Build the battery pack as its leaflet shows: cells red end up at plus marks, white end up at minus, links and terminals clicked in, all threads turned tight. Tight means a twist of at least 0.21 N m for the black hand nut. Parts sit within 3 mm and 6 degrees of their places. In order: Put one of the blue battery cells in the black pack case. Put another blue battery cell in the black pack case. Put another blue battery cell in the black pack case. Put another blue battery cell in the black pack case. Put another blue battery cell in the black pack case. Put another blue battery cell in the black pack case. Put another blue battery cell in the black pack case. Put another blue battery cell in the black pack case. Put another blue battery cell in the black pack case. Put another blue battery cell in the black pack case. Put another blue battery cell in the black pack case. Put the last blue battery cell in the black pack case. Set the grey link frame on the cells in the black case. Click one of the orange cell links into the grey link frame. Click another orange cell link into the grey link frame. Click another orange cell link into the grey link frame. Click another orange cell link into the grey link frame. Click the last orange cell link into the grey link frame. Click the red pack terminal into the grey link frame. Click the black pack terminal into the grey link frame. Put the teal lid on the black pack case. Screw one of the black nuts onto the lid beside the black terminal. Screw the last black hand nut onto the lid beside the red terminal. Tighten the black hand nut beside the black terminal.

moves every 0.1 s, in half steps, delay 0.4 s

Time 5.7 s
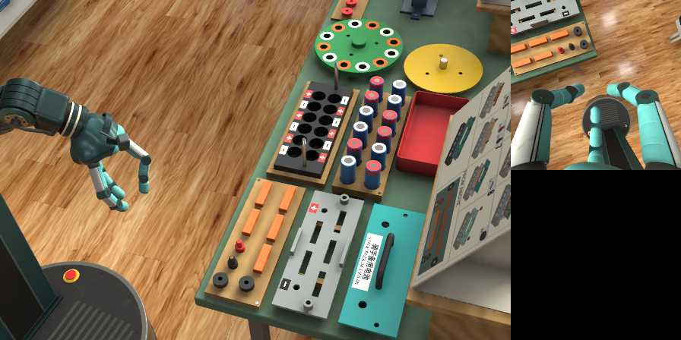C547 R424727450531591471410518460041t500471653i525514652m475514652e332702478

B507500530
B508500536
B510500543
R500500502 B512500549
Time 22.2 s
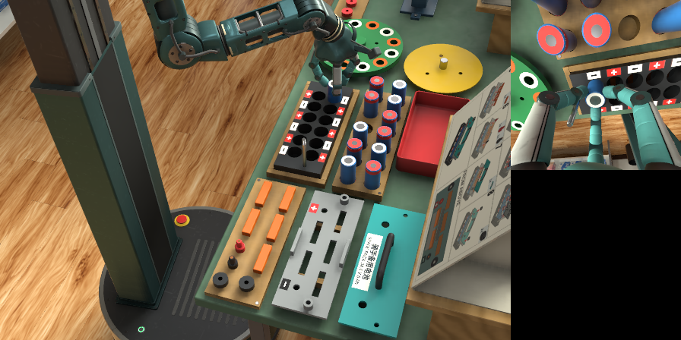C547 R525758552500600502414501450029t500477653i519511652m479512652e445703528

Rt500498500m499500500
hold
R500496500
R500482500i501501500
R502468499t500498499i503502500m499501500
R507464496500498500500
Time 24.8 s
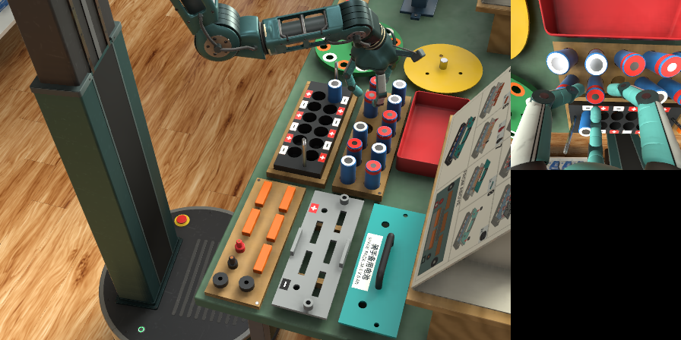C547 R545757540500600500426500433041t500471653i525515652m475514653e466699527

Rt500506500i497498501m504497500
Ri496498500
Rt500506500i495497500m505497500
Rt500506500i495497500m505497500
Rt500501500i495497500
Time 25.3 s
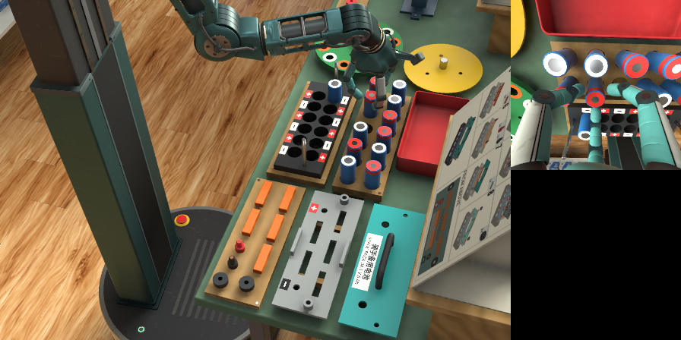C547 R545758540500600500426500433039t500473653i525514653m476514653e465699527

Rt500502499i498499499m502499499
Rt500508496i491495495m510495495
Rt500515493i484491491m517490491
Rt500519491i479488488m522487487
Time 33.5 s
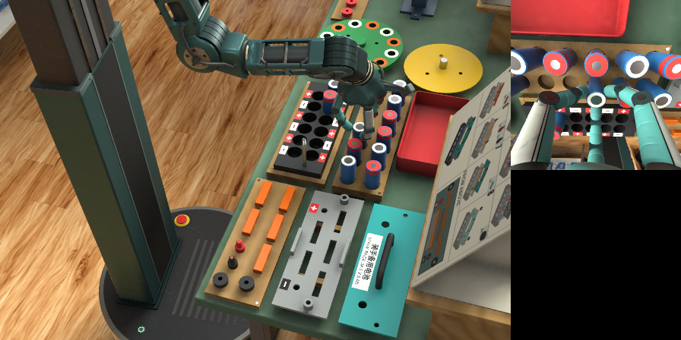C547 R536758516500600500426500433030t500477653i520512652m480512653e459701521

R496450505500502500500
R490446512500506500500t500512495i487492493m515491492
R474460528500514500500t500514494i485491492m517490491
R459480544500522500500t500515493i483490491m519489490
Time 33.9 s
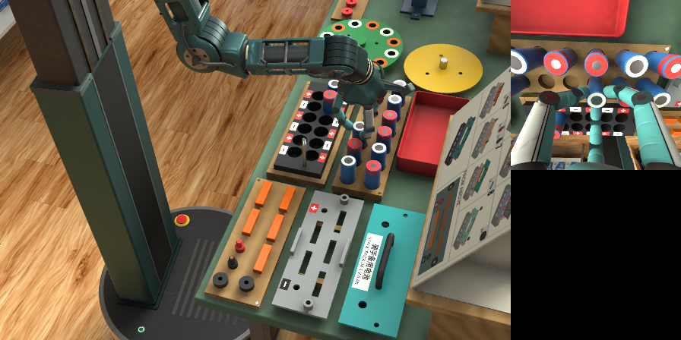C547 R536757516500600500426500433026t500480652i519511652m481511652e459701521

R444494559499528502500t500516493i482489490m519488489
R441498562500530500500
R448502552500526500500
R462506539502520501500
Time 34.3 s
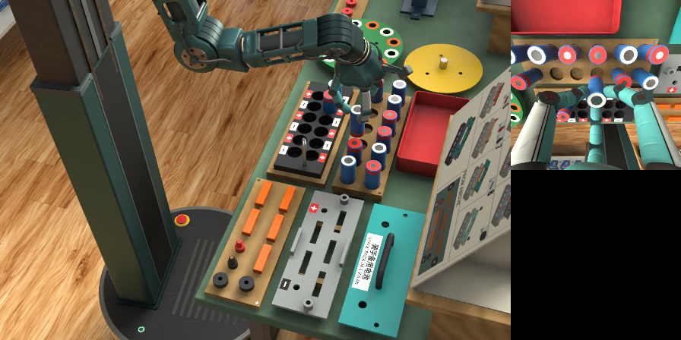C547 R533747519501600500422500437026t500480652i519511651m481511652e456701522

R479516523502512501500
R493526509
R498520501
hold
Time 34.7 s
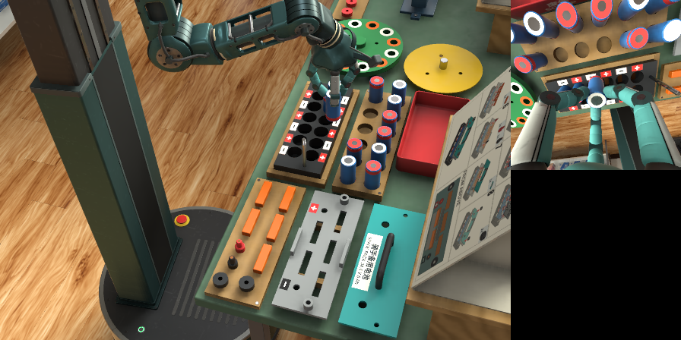C547 R521746531500600499411500454026t500480652i519511651m481511652e441703526

hold
hold
R504502501
R506506502498500501500
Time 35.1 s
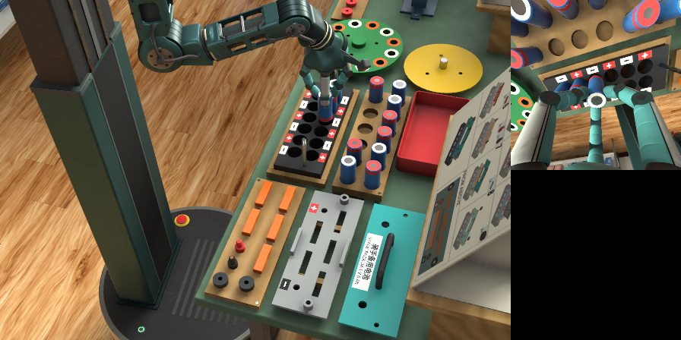C547 R518750534500600500409500459026t500480652i519511651m481511652e437703526

R504510501
R502510501
R500512500
R498512499
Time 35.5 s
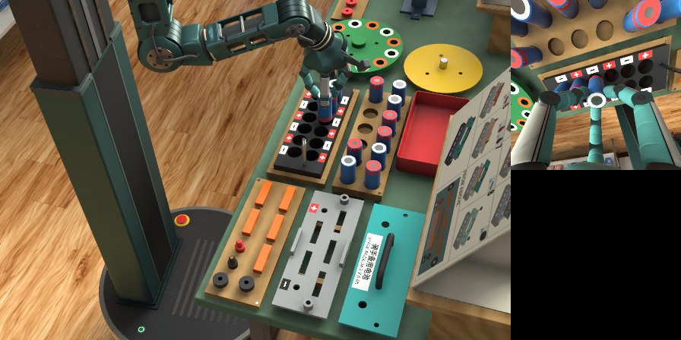C547 R519750534500600500409500459026t500480652i519511651m481511652e437703526

R498516499
R500516500
R500516500
R500514500
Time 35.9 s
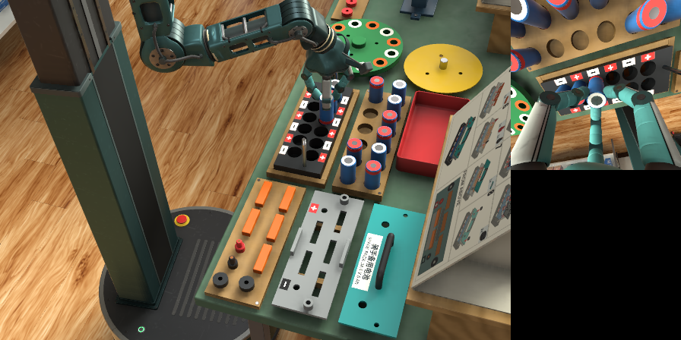C547 R519753534499600499409499459026t500480652i519511651m481511652e438703526

R500510500
R500506500
hold
hold
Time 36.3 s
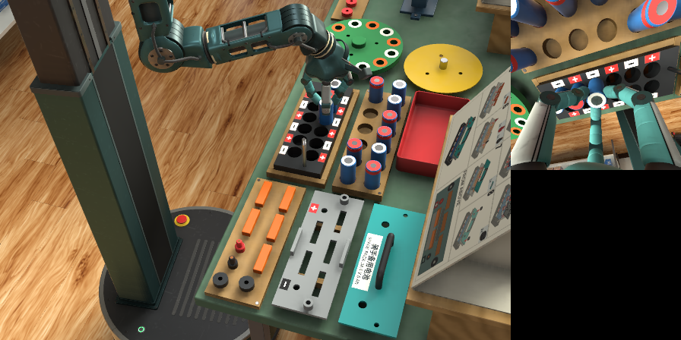C547 R519756534499600499409499459026t500480652i519511651m481511652e438703526

hold
Rt500508497i490494496m510494496
Rt500500499i499500500m501500500
Rt500499500i501500500m499500500
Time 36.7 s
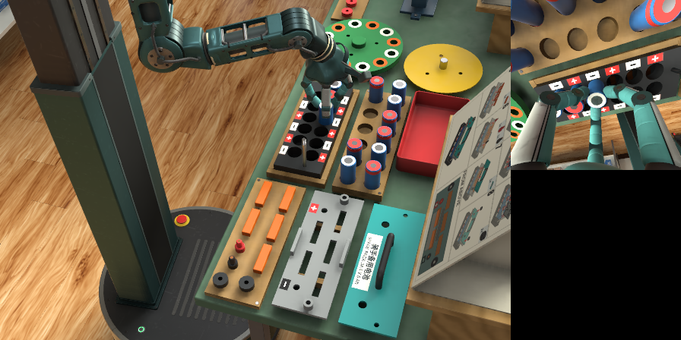C547 R519758534499600499409499459026t500480652i519511651m481511652e437703526

Rt500499500i501501500m499501500
Rt500498500i502501500m499501500
R500500500m498501499
Rt500498499i502501499
Rt500499500i500500499
Rt500498500
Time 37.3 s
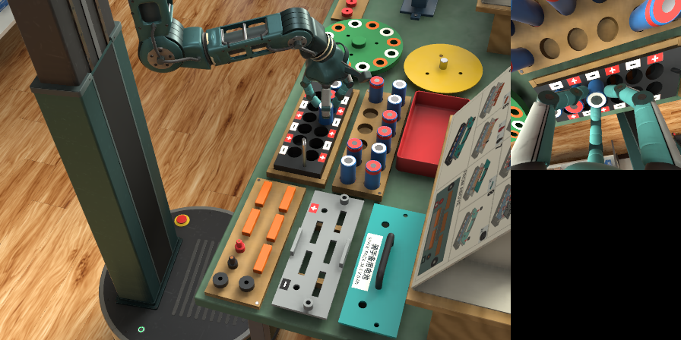C547 R519758534499600499409499459031t500477652i521512652m479512653e437703526

Rt500498501i500500501m499500501
R500492500i501500501
R500476500t500498500
R501464496t500497500i502501500m498501500
R505462489500498500500i502501500
R511474474500492500500i502501500
R519490453500486500500
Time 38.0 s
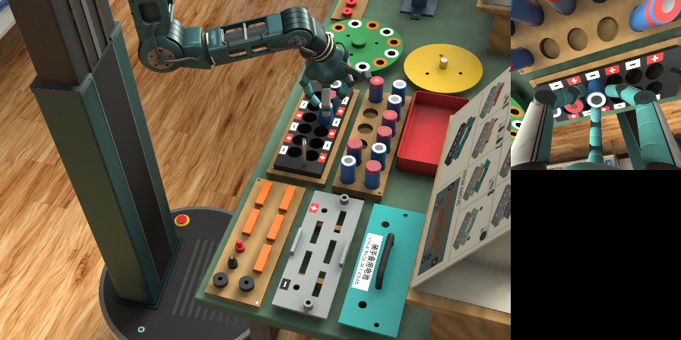C547 R519757534499600499409499459036t500474653i522513652m477513652e437703526

R527502435502480501500
R533506420502476501500
R534506416500476500500
R531504417500476500500
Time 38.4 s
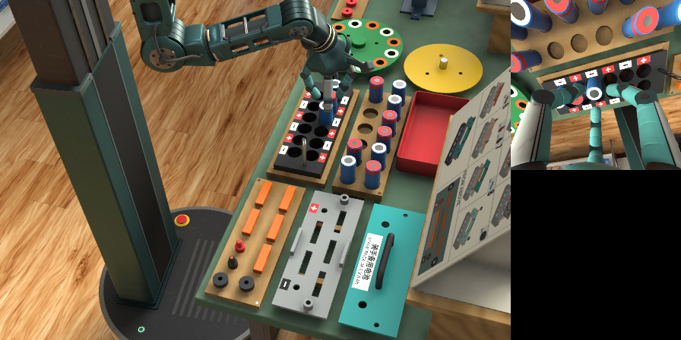C547 R521750530500600499411499455040t500471653i524514652m475514652e441703526

R528504431500480500500
R521502448500486500500
R512502470498490499500
R503500488
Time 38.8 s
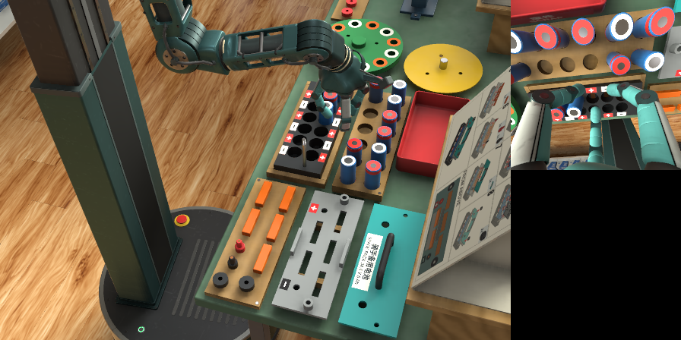C547 R527751516500600500418500442041t500471653i525514652m475514652e449703523

R501500498
hold
R500500500
R500506500
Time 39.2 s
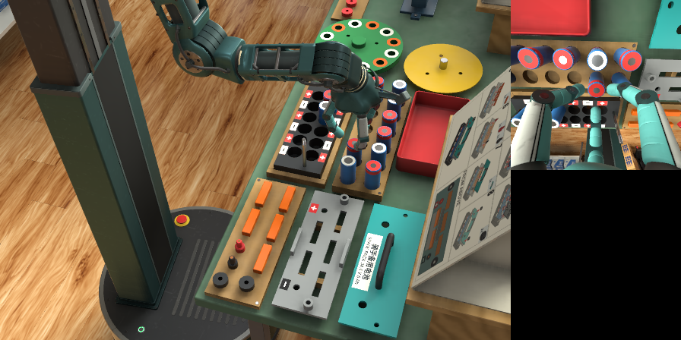C547 R531752504500600500426500433041t500471653i525514652m475514652e458701518

R500518500
R500526500
R500528500
R500520500
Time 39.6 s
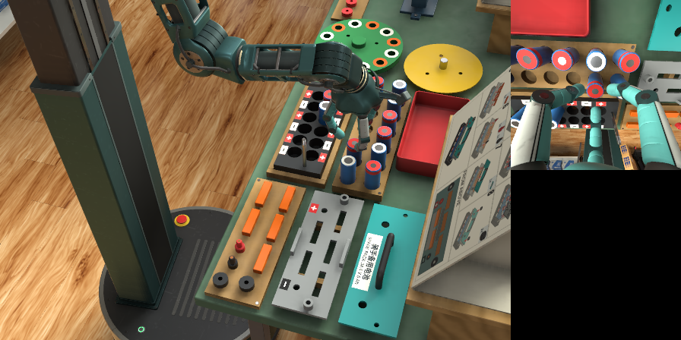C547 R531752504500600499426500433041t500471653i525514652m475514652e458701518

R498510499
R500502500
hold
Rt500505500i496498500m504498500
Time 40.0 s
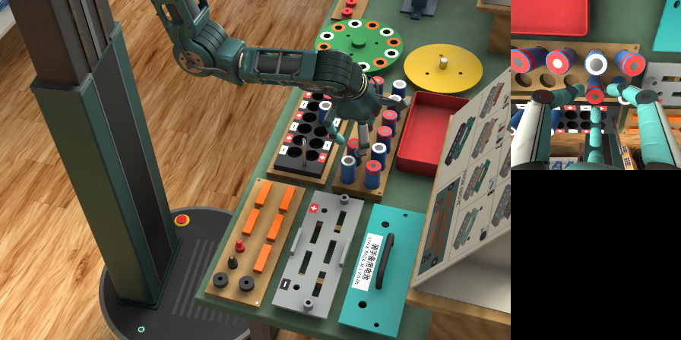C547 R531757504500600499426499433041t500471653i525514652m475514652e458701518

hold
Rt500505500i496498500m504498500
Rt500505500i496498500m504498500
Rt500505500i496498500m504498500
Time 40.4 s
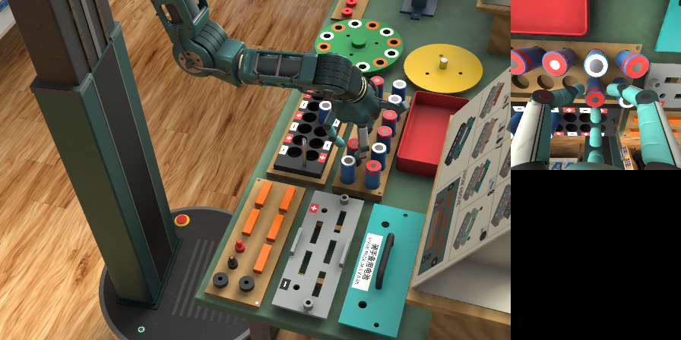C547 R531758504500600499426500433041t500471653i525514652m475514652e458701518

Rt500501500i496498500m504498500
Rt500504498i497498498m504498498
Rt500510495i489494494m511493494
Rt500516493i482490490m518489490
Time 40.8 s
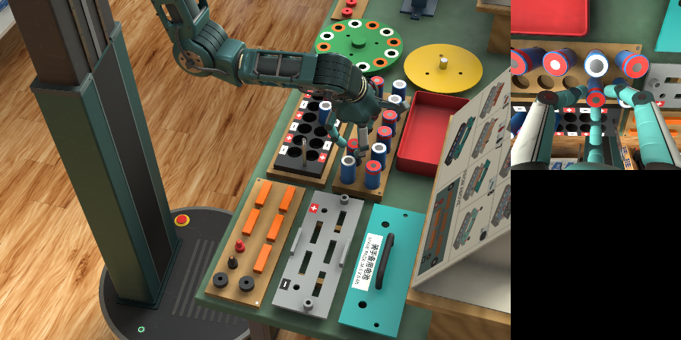C547 R531758504500600499426500433030t500477653i520512652m479512653e458701518

Rt500517492i480489489m520488489
R500488500
R500468500
R497452503500502500500
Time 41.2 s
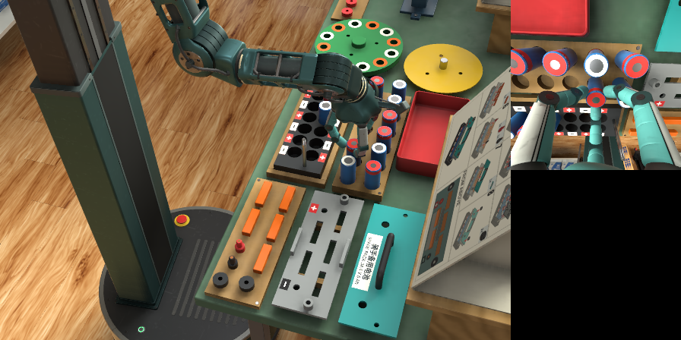C547 R531758504500600499426499433027t500479652i519511652m481511652e458701518

R493444510500506500500
R480454526502514501500
R467474545502522501500
R454492562500530500500
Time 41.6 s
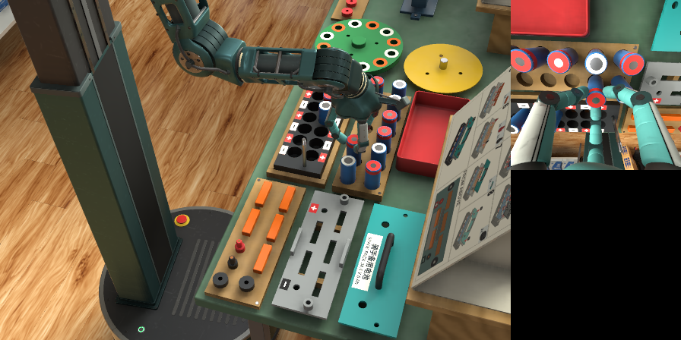C547 R531754504500600499426500433026t500479652i518511652m481511652e458701518

R450498569500534500500
R451500565500532500500
R460502555500528500500
R473510538500520500500
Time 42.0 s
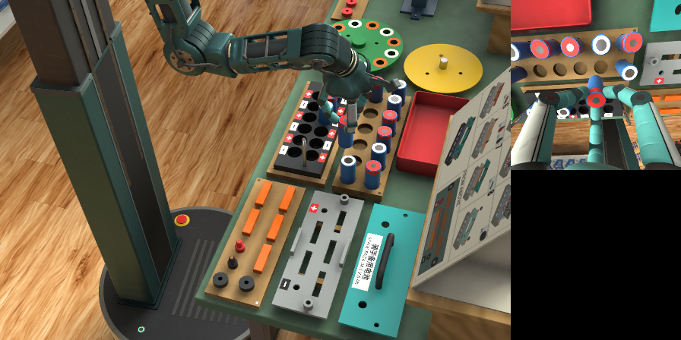C547 R526746511500600500418500443026t500479652i518511652m481511652e452702521

R486524519500510500500
R495524505
R498512499
hold
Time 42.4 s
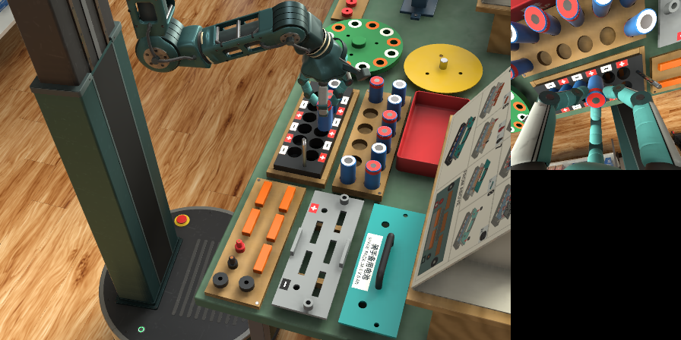C547 R516746524500600500407500463026t500479652i518511652m481511652e437703526

hold
hold
R502502501501500502500
R503506503501500504500
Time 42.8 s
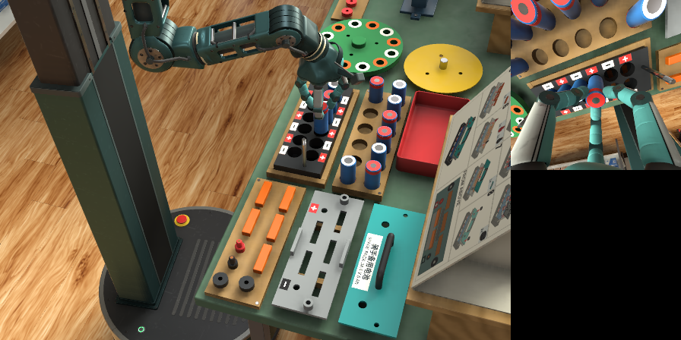C547 R515750525500600500406500465026t500479652i518511652m481511652e434703527

R504508501
R502510501
R500512500
R498512499
R498514499
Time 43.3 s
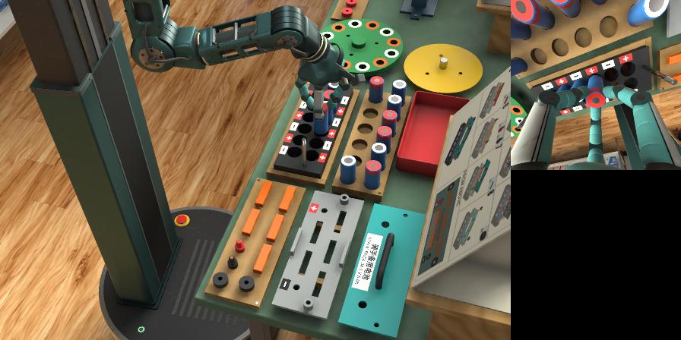C547 R515751525499600500406499465026t500479652i518511652m481511652e435703527

R500516500
R502516501
R500514500
R500510500
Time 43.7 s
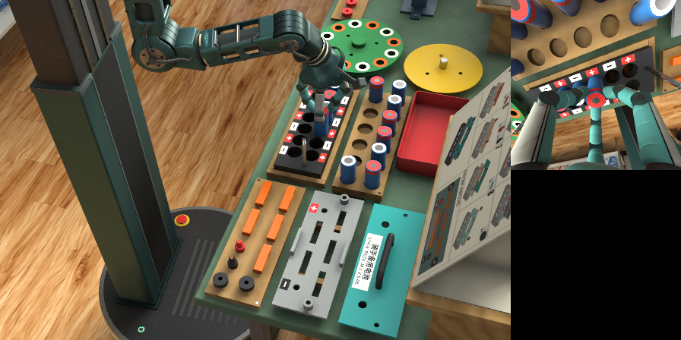C547 R516754525498600500406498465026t500479652i518511652m481511652e435703527

R500506500
hold
hold
hold
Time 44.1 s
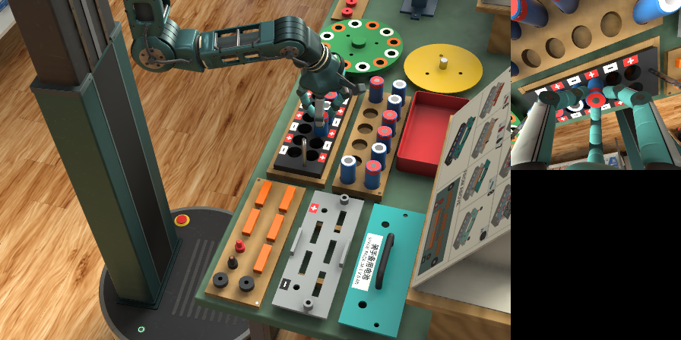C547 R516757525498600500406498465026t500479652i518511652m481511652e435703527

R500500500t500508497i491494496m510494495
Rt500501500i499500500m501500500
Rt500499500i501500500m499500500
Rt500498500i501501500m499501500
Rt500498499i501501499m499501499
Rt500498499i502501499m498501499
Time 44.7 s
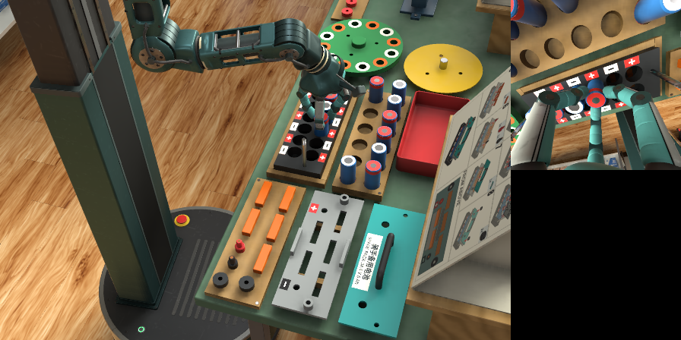C547 R516758525498600500406498465027t500479652i519511652m481511652e435703527

hold
Ri501501500m499501500
R500490500t500498501
R500474500i501501501
R501464496t500496501i503502501m498501501
R504464487500496500500
R511474468500490500500t500498500m498501501
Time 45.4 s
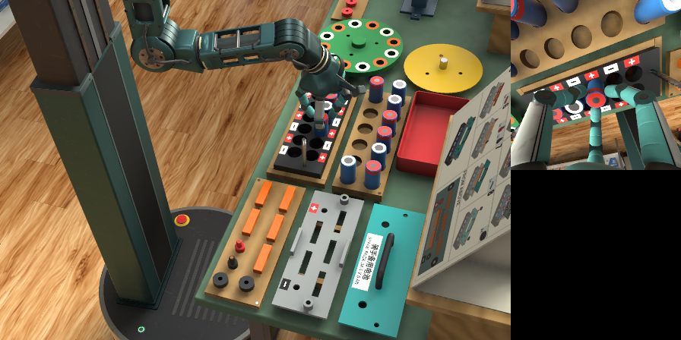C547 R516758525498600500406498465034t500475652i522512651m478513652e435703527

R519490445500482500500
R524502428500476500500
R528506414500472500500
R530506409501472498500
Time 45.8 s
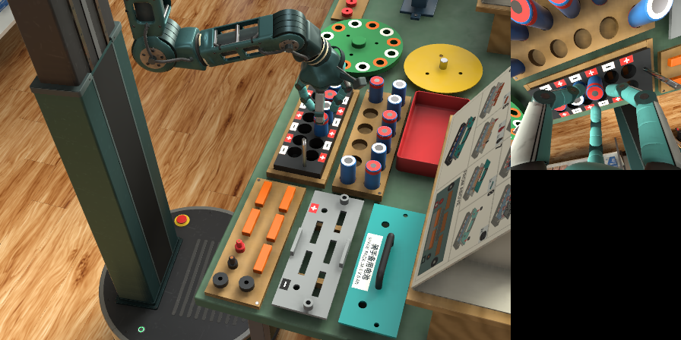C547 R516752524499600500407499464039t500472653i524514652m477514652e436703527

R531506411501472498500
R525504424498474499500
R518502443498482499500
R512502466500490500500
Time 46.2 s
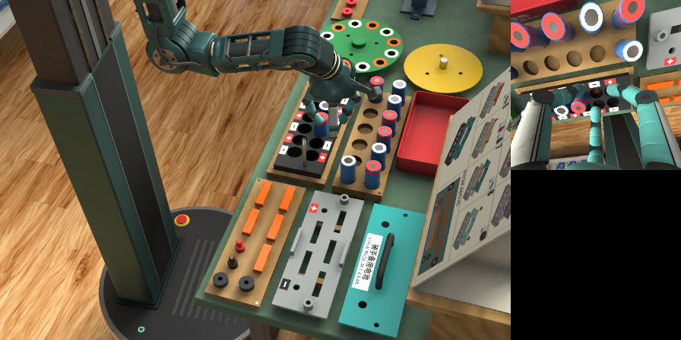C547 R521751510499600500414499449040t500471653i524514652m476514653e445703524

R506500487500496500500
hold
hold
hold
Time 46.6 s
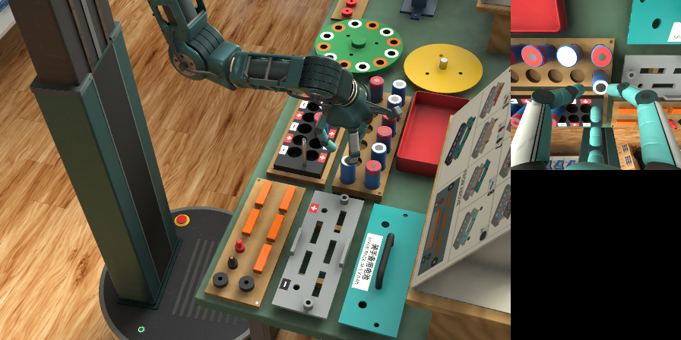C547 R526752493500600500424500434040t500471653i525514652m476514653e457701515

R500512500
R500524500
R498528499
R500526500
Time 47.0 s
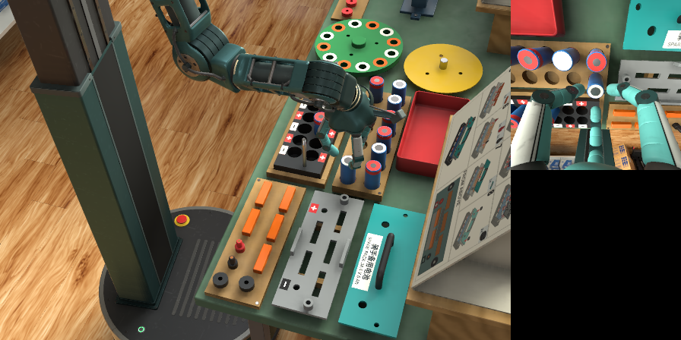C547 R527752491500600500426500433040t500471653i525514652m476514653e458700514

R500516500
hold
hold
Rt500503500i498499500m503498500
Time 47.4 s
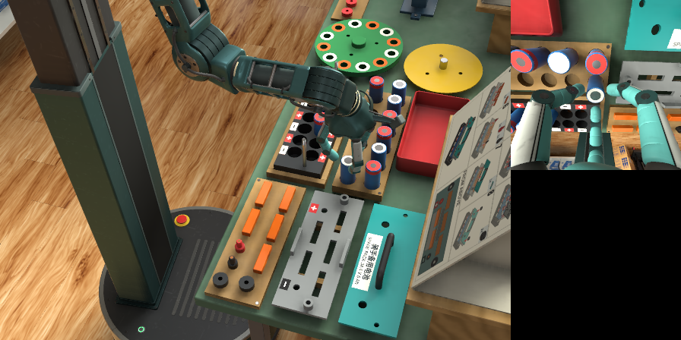C547 R527757491500600500426500433040t500471653i525514652m476514653e458700514

Rt500506500i496498500m505497500
hold
Rt500505500i496498500m505497500
Ri496498500m505497500
Rt500500499i496498500m501499499
